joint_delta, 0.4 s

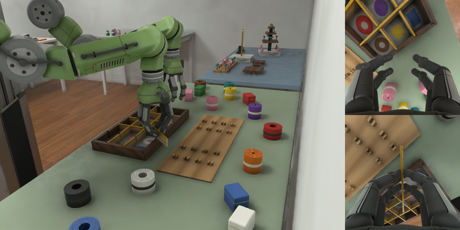R joints -19 -45 77 66 139 120 -43, 373 -97 72, 0 0 -100, -93 -36 0, 0, tips 19 -7 145, 18 6 145, -18 6 146, -18 -7 145. L joints 2 -15 44 78 51 -135 -19, 456 207 74, 1 0 -100, -37 93 -1, 42, tips 19 29 146, 18 -29 146, -18 -29 147, -18 30 147. Torso joints 827. Base. Camera 349 -888 439, 9 92 -38, 99 -11 -3

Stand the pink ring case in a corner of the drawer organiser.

R439444517530511488381500t500531479i500458466m500457465r500542467 L564562497427477526599501t500500500i500499500m500500500r500500500 B500500500
